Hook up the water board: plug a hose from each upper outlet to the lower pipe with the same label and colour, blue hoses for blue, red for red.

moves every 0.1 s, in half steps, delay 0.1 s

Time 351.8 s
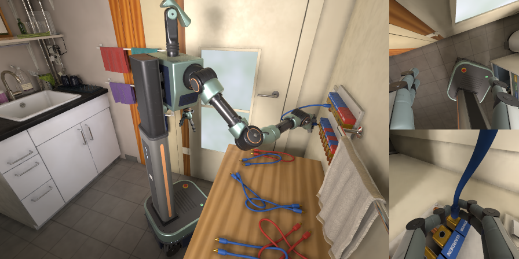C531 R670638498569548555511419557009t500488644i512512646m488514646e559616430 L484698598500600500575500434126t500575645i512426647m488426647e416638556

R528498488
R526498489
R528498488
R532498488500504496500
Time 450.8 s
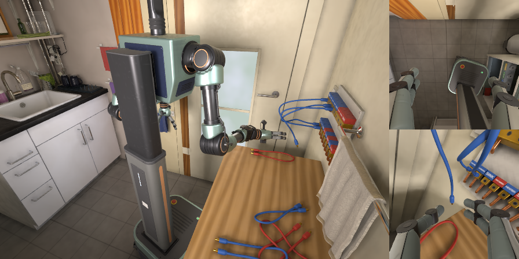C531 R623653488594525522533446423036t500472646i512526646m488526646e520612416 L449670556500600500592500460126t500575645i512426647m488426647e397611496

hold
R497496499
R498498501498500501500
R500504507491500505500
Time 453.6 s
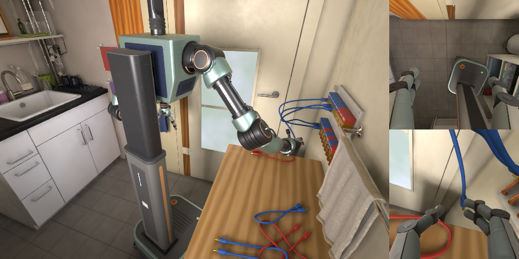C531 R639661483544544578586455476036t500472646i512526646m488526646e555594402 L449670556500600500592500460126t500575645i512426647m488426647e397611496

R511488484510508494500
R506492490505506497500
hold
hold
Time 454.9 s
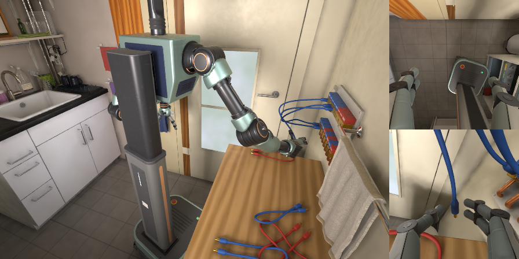C531 R647663489550537578583453470036t500472646i512526646m488526646e556599413 L449670556500600500592500460126t500575645i512426647m488426647e397611496

R509504515
R505502509
hold
hold
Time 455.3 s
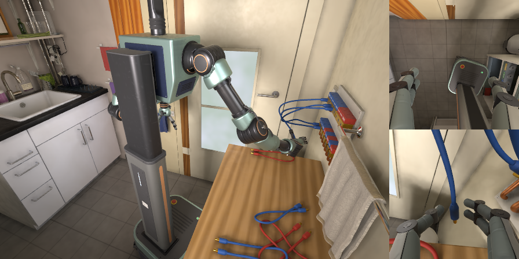C531 R649664492550537578583453470036t500472646i512526646m488526646e558600419 L449670556500600500592500460126t500575645i512426647m488426647e397611496

hold
R497498499501498497500t500506500i500495500m500496500
hold
Rt500506500m500496500
Rt500506500i500495500m500496500
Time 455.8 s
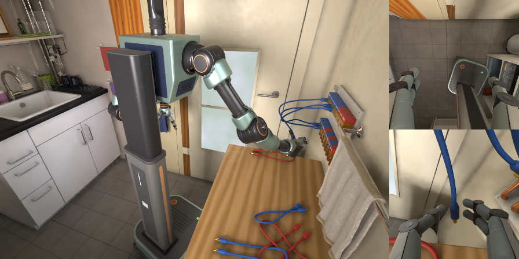C531 R649665492550537579583452470028t500477646i512522646m488523646e558601420 L449670556500600500592500460126t500575645i512426647m488426647e397611496

Rt500506500i500495500m500496500
Rt500506500m500496500
Rt500506500i500495500m500496500
Rt500506500i500495500m500496500
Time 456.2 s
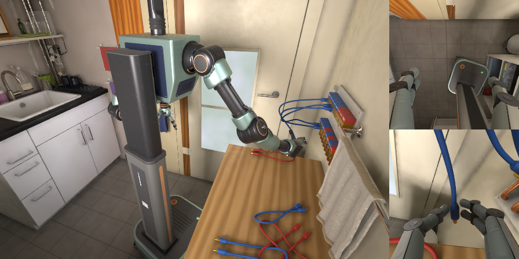C531 R649665492550537579583452470017t500484646i512517646m488519646e558601420 L449670556500600500592500460126t500575645i512426647m488426647e397611496

Rt500503500i500495500m500499500
Rt500507497i500496498m500495498
Rt500521489i500485494m500484494
Rt500532479i500476487m500475488
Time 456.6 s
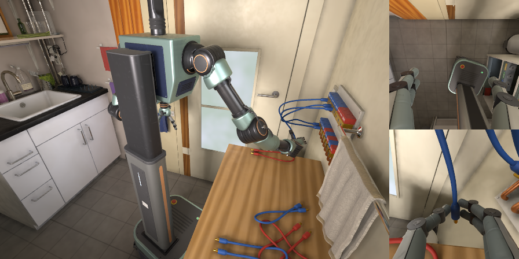C531 R649665492550537579583452470013t500486646i512515647m488518647e558601420 L449670556500600500592500460126t500575645i512426647m488426647e397611496

Rt500534477i500472486m500472486
hold
hold
hold
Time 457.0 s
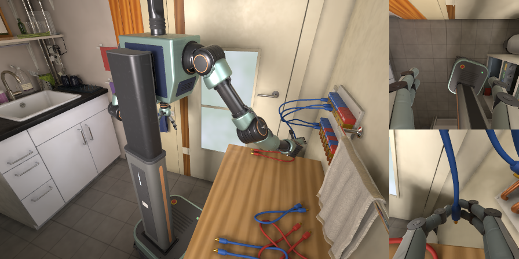C531 R649665492550537579583452470009t500490644i512515646m488517646e558601420 L449670556500600500592500460126t500575645i512426647m488426647e397611496

hold
R494492494490492492500
R492486486479486484500
R488480477467478475500
R488474472460472472500
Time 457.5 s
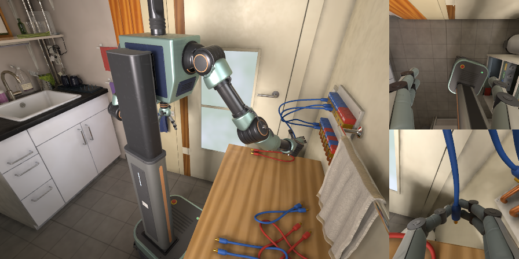C531 R649664491548540578581446478009t500490644i512515646m488517646e558600417 L449670556500600500592500460126t500575645i512426647m488426647e397611496

R488462468456464473500
R491454466454460474500
R500450469457464467500
R510448473460470456500
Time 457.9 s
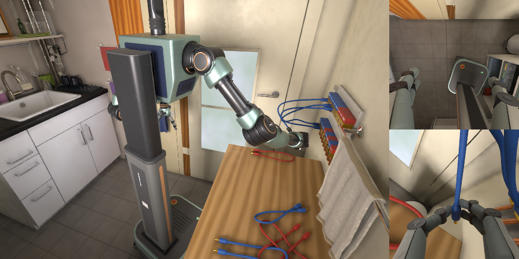C531 R646657484539555574570430515009t500490644i512515646m488517646e561592406 L449670556500600500592500460126t500575645i512426647m488426647e397611496

R510444485465474449500
R510442497471474447500
R514442503477474449500
R519450505483476456500
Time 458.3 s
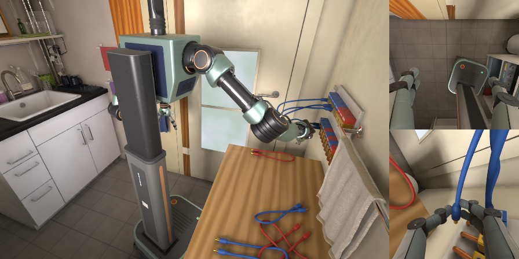C531 R649645481545559567534419548009t500490644i512515646m488517646e565580396 L449670556500600500592500460126t500575645i512426647m488426647e397611496

R526464501491482468500
R530476496496490481500
R520488495498496492500
hold
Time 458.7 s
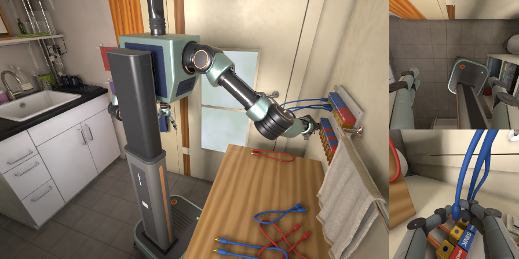C531 R655639481549554568512418557009t500490644i512515646m488517646e567578397 L449670556500600500592500460126t500575645i512426647m488426647e397611496

R497496499
hold
R497496499
R505496497501500502500
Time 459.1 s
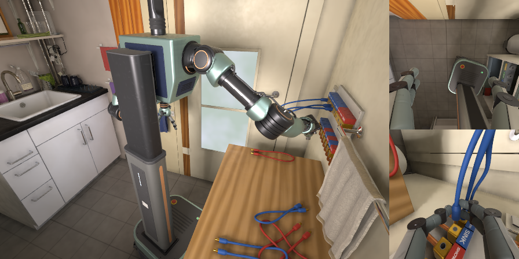C531 R656639481549554568512419557009t500490644i512515646m488517646e567578397 L449670556500600500592500460126t500575645i512426647m488426647e397611496

R515496494502502503500
R516496493503502505500
R516494493503500505500
R515494494
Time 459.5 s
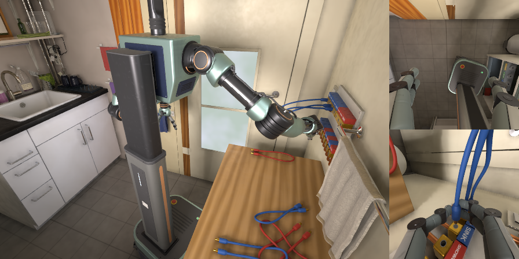C531 R658639480548555568514418556009t500490644i512515646m488517646e568579398 L449670556500600500592500460126t500575645i512426647m488426647e397611496

R515496494
R513498495499502498500
R513496495
R516498493
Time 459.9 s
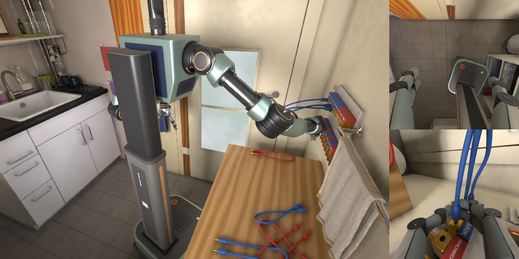C531 R662639478548555569515418555009t500490644i512515646m488517646e569580401 L449670556500600500592500460126t500575645i512426647m488426647e397611496

R523496488499502498500
R527496486
R525496487
R529496485499504498500
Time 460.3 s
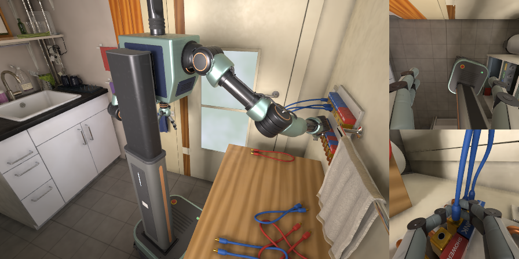C531 R665639478547555569515418555009t500490644i512515646m488517646e570581404 L448670556500600500592500460126t500575645i512426647m488426647e397611496

R531496486
R531496486
R523496488
R511494491
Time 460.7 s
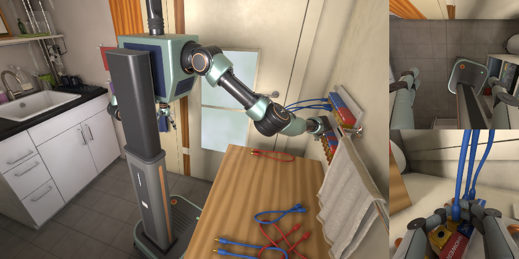C531 R666639478547556569516418556009t500490644i512515646m488517646e570582406 L448671557500600500592500460126t500575645i512426647m488426647e397611496

R500494496501502497500 L503498498
R492494498500500500500
R486494499501498502500
R486494499
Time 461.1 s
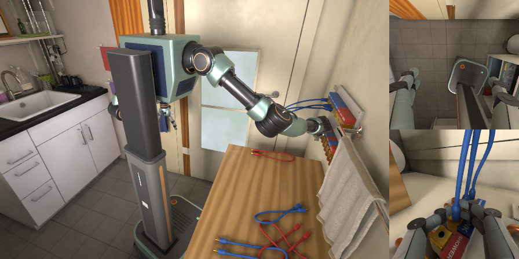C531 R666639478548555568515418555009t500490644i512515646m488517646e570581403 L449670556500600500592500460126t500575645i512426647m488426647e397611496

hold
hold
R492494498t500531479i500473486m500472487
R495494496t500522487i500481491m500480491
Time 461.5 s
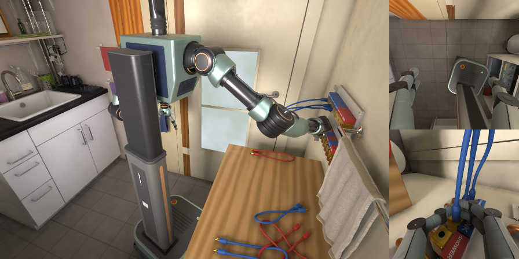C531 R665639478547555569515418555009t500490644i512515646m488517646e570581403 L449670556500600500592500460126t500575645i512426647m488426647e397611496

R495494496t500501498i500498498m500496498
Rt500485501i500509500m500507500
Rt500483501i500511500m500509500
Rt500483502i500512501m500510501
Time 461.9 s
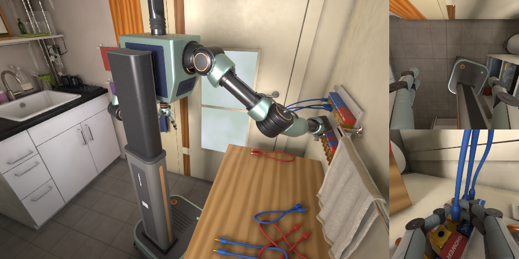C531 R665638478547555569515418555015t500486644i512517646m488518646e570581403 L449670556500600500592500460126t500575645i512426647m488426647e397611496

R498496497t500493501i500506501m500505501
R497494495t500499500i500502500
R492488491
R485484483i500499500m500499500
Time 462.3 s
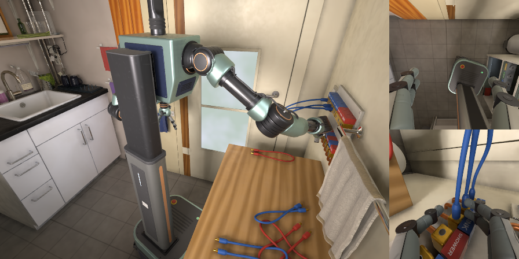C531 R665638476547555569515418555038t500472645i512527647m488527647e570579401 L449670556500600500592500460126t500575645i512426647m488426647e397611496

R481478476t500501500
R477478474
R469492474500500504500
R456512477503502512500
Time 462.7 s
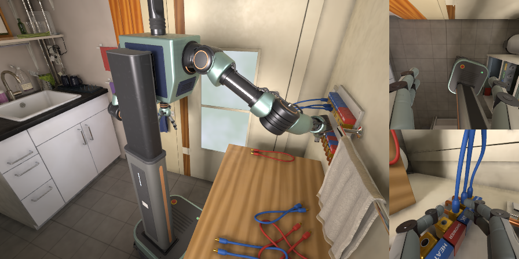C531 R661635472547555569516418555036t500473645i512526647m488526647e571570394 L449670556500600500592500460126t500575645i512426647m488426647e397611496

R436536489505508527500
R419554501503516540500
R420558510502520543500
R432550515502522538500
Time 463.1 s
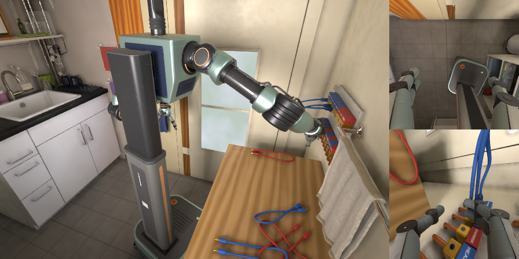C531 R650642470541562567533421552036t500473645i512526647m488526647e569567390 L449670556500600500592500460126t500575645i512426647m488426647e397611496

R442542516503526536500
R450536518502530534500
R457530518501534530500
R465524519502536527500
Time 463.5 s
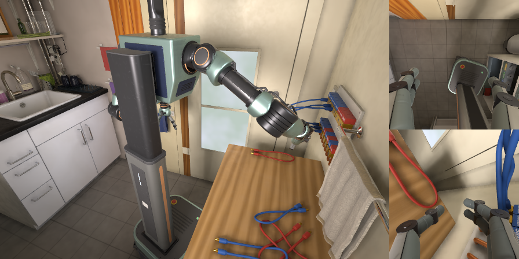C531 R638652473535570562560433542036t500473645i512526647m488526647e565572390 L449670556500600500592500460126t500575645i512426647m488426647e397611496

R470516520505540525500
R473514521508546525500
R468512521510550529500
R464512521510552533500
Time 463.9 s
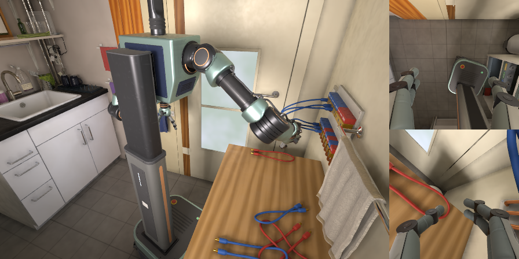C531 R631657478539576553583447516036t500473645i512526647m488526647e560581392 L449670556500600500592500460126t500575645i512426647m488426647e397611496

R458514523508552537500
R452518524507552543500
R448520526506548545500
R445522528504548546500
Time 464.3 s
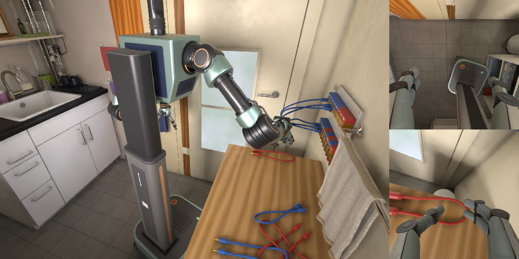C531 R623660482536582545593467485036t500473645i512526647m488526647e557588395 L449670556500600500592500460126t500575645i512426647m488426647e397611496

R448522533502548546500
R454522539500550544500
R464518545497552539500
R471514550494556534500
